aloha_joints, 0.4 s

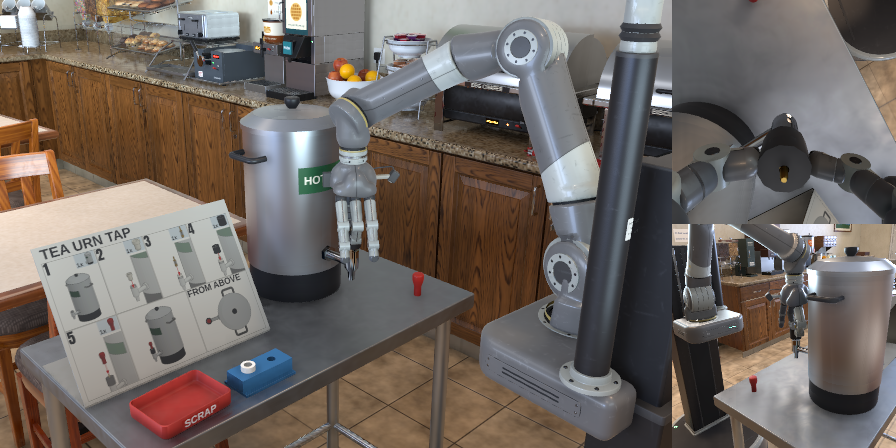R joints 8 20 24 101 -29 72 -150, 572 107 179, 0 0 -100, -86 52 0, 35, tips 0 -30 157, 30 106 171, 0 28 160, -30 105 172. Torso joints 673. Camera -553 1044 759, 73 -58 -35, -62 -78 0
[0.144, 0.346, 0.425, 1.760, -0.506, 1.254, -2.612, 0.23, 0.000, -0.030, 0.157, 0.030, 0.106, 0.171, 0.000, 0.028, 0.160, -0.030, 0.105, 0.172, 0.673]

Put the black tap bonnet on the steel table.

[0.154, 0.347, 0.438, 1.756, -0.513, 1.262, -2.692, 0.13, 0.000, -0.024, 0.155, 0.030, 0.100, 0.175, 0.000, 0.018, 0.156, -0.030, 0.100, 0.175, 0.673]
